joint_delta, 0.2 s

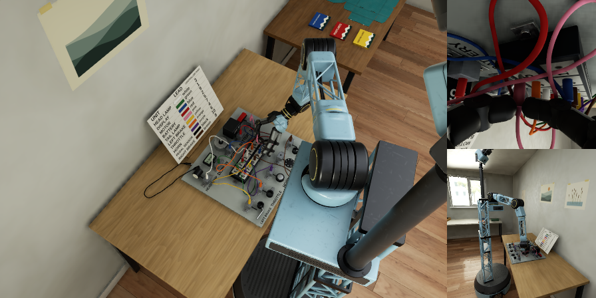R joints 71 93 -3 75 -125 -60 -81, 387 -448 80, 51 58 -63, -76 65 -2, 4, tips 0 -17 159, 30 94 177, 0 11 161, -30 93 177. Torso joints 941. Base. Camera 167 583 1657, 19 -49 -85, -93 -38 0

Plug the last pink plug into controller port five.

R502512501486500493501496t500509495i500500500m500486492r500500500 B500500500
